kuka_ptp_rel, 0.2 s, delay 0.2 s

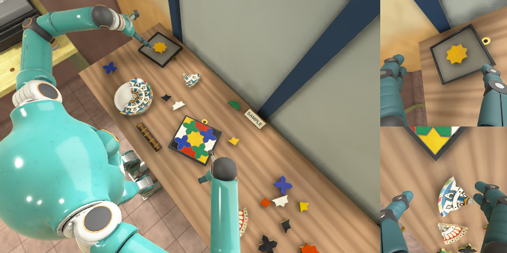R joints 78 88 -55 119 94 -86 65, 426 -310 898, 0 0 -100, 97 -23 0, 105, tips 0 -62 145, 12 60 146, -12 61 147. L joints 44 88 -10 118 -122 82 -65, 542 433 993, 61 24 -76, -13 -91 -40, 126, tips 0 75 145, 12 -74 147, -12 -74 147. Torso joints 424. Base. Camera 332 -300 1636, 17 28 -94, 82 -57 -3

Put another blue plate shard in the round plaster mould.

R: PTP_REL {A1 -1.60, A2 1.05, A3 -0.23, A4 -2.69, A5 0.15, A6 1.55, A7 -0.56}
R: GRIP(105.9)
